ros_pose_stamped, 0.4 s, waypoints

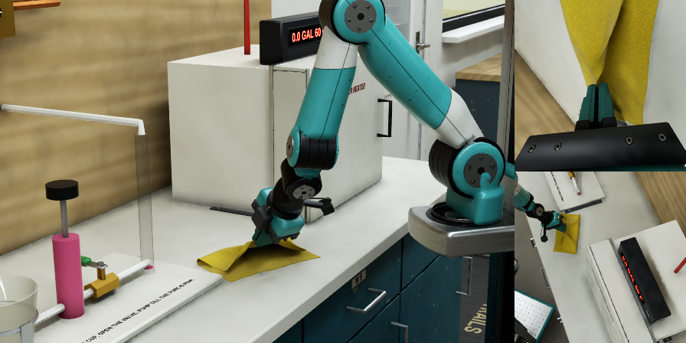R 567 -265 55, 22 -58 -78, -28 73 -62, 2. Camera 976 1261 610, -24 -93 -26, -97 26 -1
pose: {position: {x: 0.5667, y: -0.2653, z: 0.0545}, orientation: {x: -0.169, y: 0.929, z: -0.323, w: 0.058}}
gripper: {position: 0.0023}

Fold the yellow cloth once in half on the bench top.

pose: {position: {x: 0.5568, y: -0.2392, z: 0.0351}, orientation: {x: -0.174, y: 0.956, z: -0.231, w: 0.041}}
gripper: {position: 0.0028}
